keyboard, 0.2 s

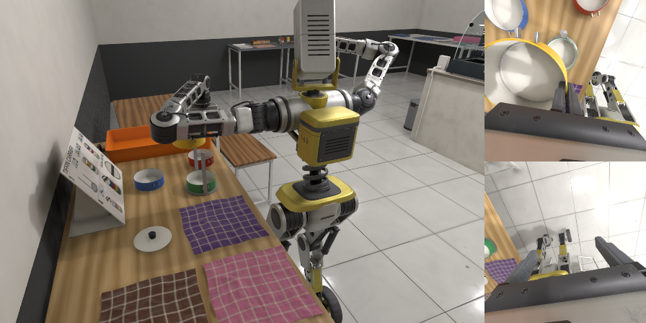R 327 388 1427, 0 100 0, 93 0 37, 110. L -157 497 1154, 0 100 0, 94 0 35, 4. Base. Camera 760, 0 48 88, 100 0 0

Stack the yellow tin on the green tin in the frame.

L> d17 f6 w21 q1 x4
